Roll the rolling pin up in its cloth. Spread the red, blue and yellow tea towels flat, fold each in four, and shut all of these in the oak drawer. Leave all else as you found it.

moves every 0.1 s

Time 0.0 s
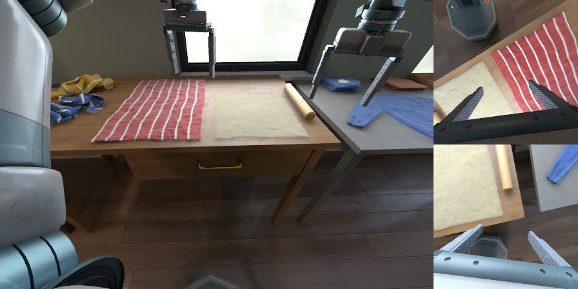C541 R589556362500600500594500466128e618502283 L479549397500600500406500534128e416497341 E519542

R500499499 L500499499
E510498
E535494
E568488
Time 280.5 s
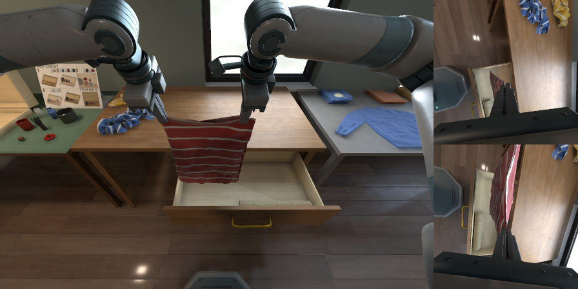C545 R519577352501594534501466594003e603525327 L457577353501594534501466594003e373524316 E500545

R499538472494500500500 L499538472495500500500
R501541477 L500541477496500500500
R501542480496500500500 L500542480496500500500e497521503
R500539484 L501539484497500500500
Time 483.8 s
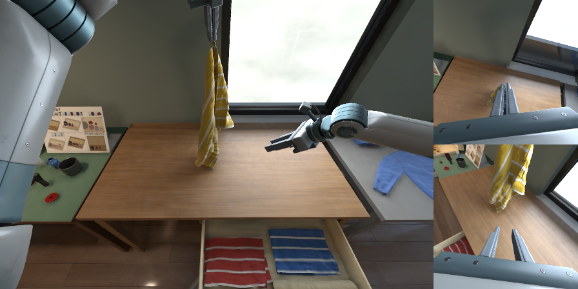C545 R550613363454576546569499572034e651558284 L495533415500585552593481530002e431506332 E500545

R481486514512508511500 L495478510504508505500
R480486514512508511500 L495478510504508505500e510490496
R480485514513508510500 L495478510505508505500
R479486514513508510500 L496478510505508505500
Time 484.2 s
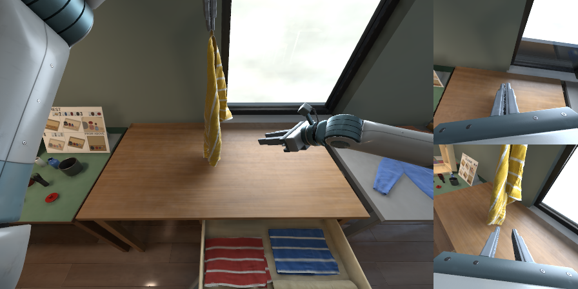C545 R544609368451563560576498565034e650563284 L494526419500583556597486521002e433503330 E500545

R479486514513508510500e492523508 L496478510504508505500
R479486513512508511500e489523510 L496479510504507505500
R480486513511508510500e490525510 L496480510504507505500
R482488511510507509500 L496482508504506505500
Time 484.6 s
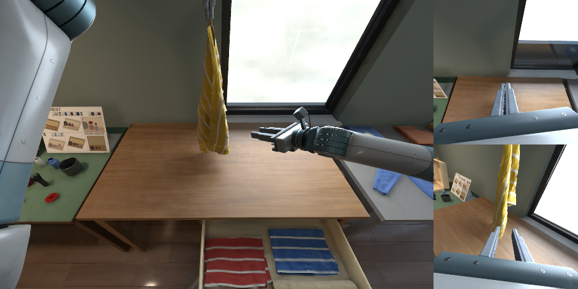C545 R537605373450548573582499557034e647571287 L493519423500580560599491511002e436500329 E500545

R485489509509506507500 L496484506503505504500
R488491506507504506500 L497487504503504503500
R491493504505503504500 L497490503502503502500
R494496502503502503500
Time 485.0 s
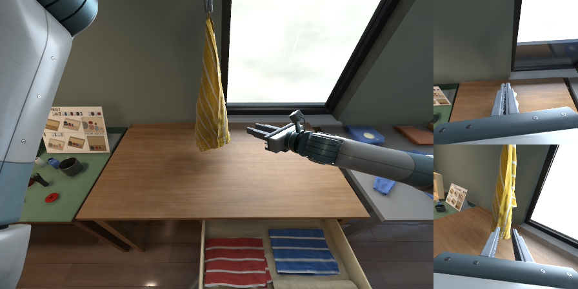C545 R534602376451538578585500553034e644578289 L493515425500579562600495506002e438499328 E500545

hold
hold
hold
hold
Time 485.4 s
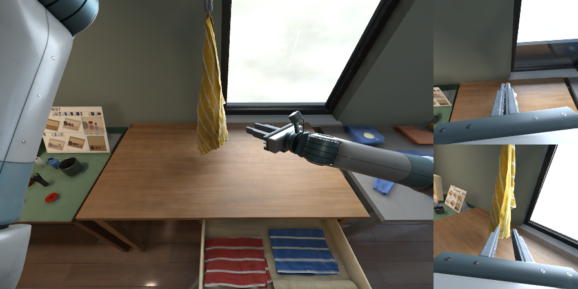C545 R533602376451537579585500552034e644579289 L493515425500579562600495506002e438498328 E500545

hold
hold
L498499497
hold
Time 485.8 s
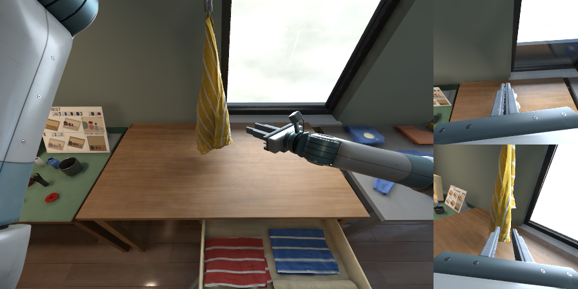C545 R533602376451537579585500552034e644579289 L492515425500579562600495506002e438498328 E500545

hold
hold
L498499498
hold
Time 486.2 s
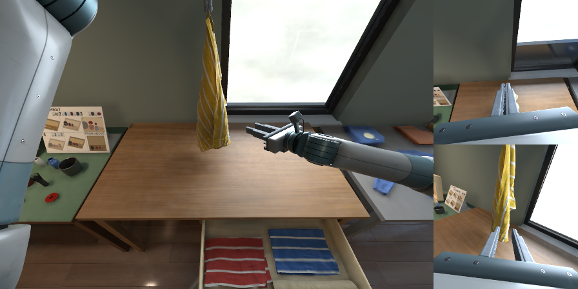C545 R533602376451537579585500552034e644579289 L492515425500579562600495506002e438498328 E500545

hold
hold
hold
hold
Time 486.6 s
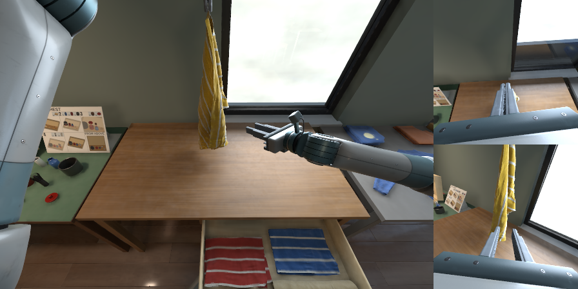C545 R533602376451537579585500552034e644579289 L492515425500579562600495506002e438498328 E500545

hold
hold
hold
hold
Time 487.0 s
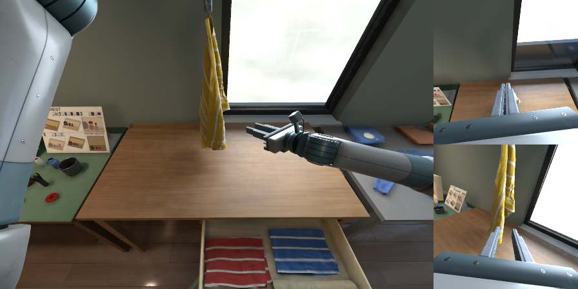C545 R533602376451537579585500552034e644579289 L492515425500579562600495506002e438498328 E500545

hold
hold
hold
hold
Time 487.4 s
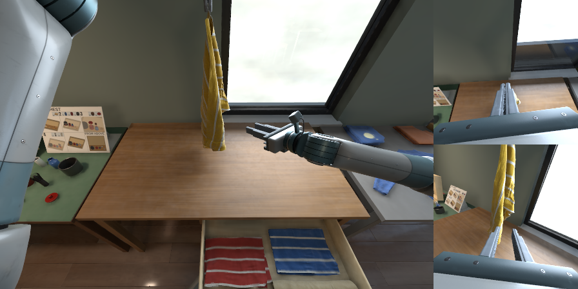C545 R533602376451537579585500552034e644579289 L492515425500579562600495506002e438498328 E500545

hold
hold
hold
hold
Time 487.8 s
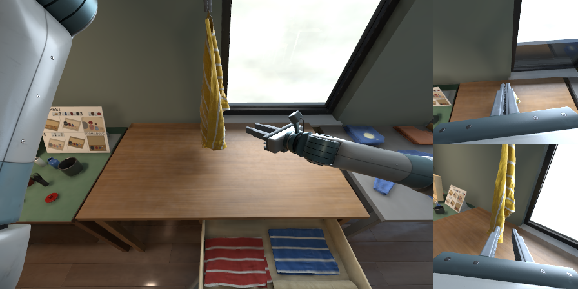C545 R533602376451537579585500552034e644579289 L492515425500579562600495506002e438498328 E500545

hold
hold
hold
hold
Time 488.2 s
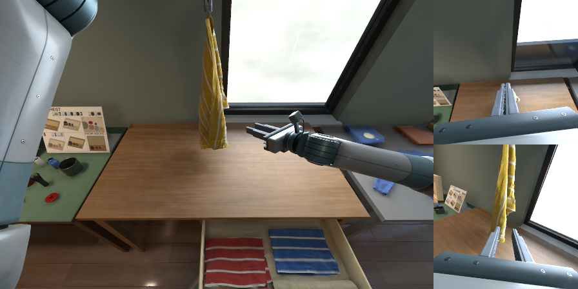C545 R533602376451537579585500552034e644579289 L492515425500579562600495506002e438498328 E500545

hold
hold
hold
hold
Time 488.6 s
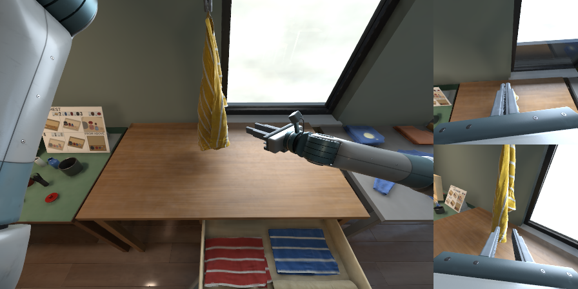C545 R533602376451537579585500552034e644579289 L492515425500579562600495506002e438498328 E500545

hold
hold
hold
hold
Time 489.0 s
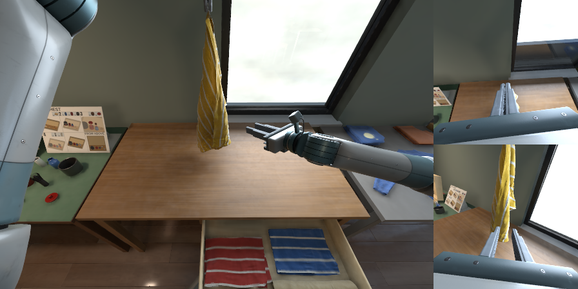C545 R533602376451537579585500552034e644579289 L492515425500579562600495506002e438498328 E500545

hold
hold
hold
hold
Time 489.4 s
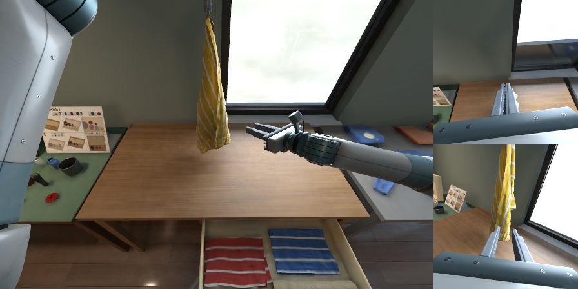C545 R533602376451537579585500552034e644579289 L492515425500579562600495506002e438498328 E500545

hold
hold
hold
hold
